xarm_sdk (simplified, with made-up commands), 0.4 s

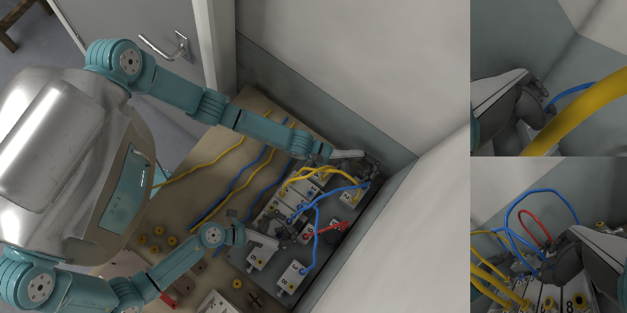R 531 81 94, 51 81 -29, 84 -54 0, 12, tips 17 28 107, 17 66 108, 7 44 74. L 709 245 98, 75 -62 -24, -63 -77 0, 11, tips 17 -28 107, 17 -66 108, 6 -43 75. Base. Camera 454 -120 1406, -9 24 -97, 95 31 -1
right.set_servo_cartesian([531.4, 81.5, 93.5, 179.9, -73.2, 57.6])
right.set_gripper_position(103)
right.move_thumb(17.3, 28.2, 106.8)
right.move_index(17.4, 65.8, 107.7)
right.move_middle(6.6, 43.7, 74.2)
left.set_servo_cartesian([709.0, 245.0, 97.8, 179.9, -75.9, -39.2])
left.set_gripper_position(102)
left.move_thumb(17.5, -28.2, 106.7)
left.move_index(17.4, -66.0, 107.6)
left.move_middle(6.3, -43.4, 74.5)
base.move(0.0, 0.0, 0.0)

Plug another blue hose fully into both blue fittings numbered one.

right.set_servo_cartesian([518.2, 58.4, 99.9, 182.2, -71.3, 56.9])
right.set_gripper_position(100)
right.move_thumb(17.0, 28.2, 106.9)
right.move_index(17.0, 66.0, 107.8)
right.move_middle(6.6, 43.0, 73.8)
left.set_servo_cartesian([693.9, 254.0, 162.2, 177.5, -68.3, -34.9])
left.set_gripper_position(100)
left.move_thumb(17.4, -27.9, 106.3)
left.move_index(17.1, -66.0, 107.6)
left.move_middle(6.3, -44.2, 74.1)
base.move(-0.1, 0.0, 0.0)
